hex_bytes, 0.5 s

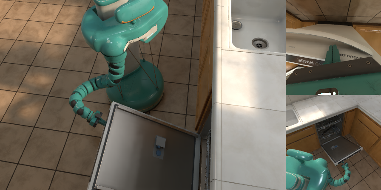R -297 1498 683, 84 42 -34, 21 32 92, 0. Camera 1925, -3 85 53, 100 4 0

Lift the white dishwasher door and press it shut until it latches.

1FE6648A482E6EF6DFF45
